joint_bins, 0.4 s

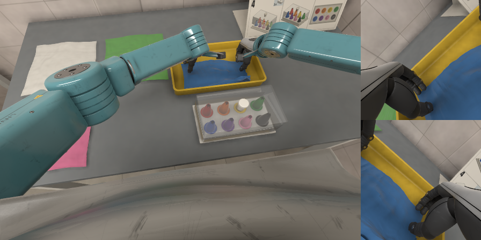R joints 65 55 -84 95 36 -52 64, 547 -306 30, 0 0 -100, 100 -9 0, 28, tips 15 25 124, 21 68 125, 4 69 125. L joints 68 -16 -84 44 26 -65 71, 569 -109 30, 0 0 -100, -100 0 0, 28, tips 15 -25 125, 21 -68 125, 4 -69 125. Torso joints 334. Base. Head -9 66. Camera 118 -9 547, 40 -6 -91, -15 -99 0

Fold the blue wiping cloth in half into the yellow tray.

126 127 128 125 126 130 129 75 128 128 128 128 128 128 128 128 128 126 127 128 124 127 131 128 75 128 128 128 128 128 128 128 128 128 128 128 128 128 128 128
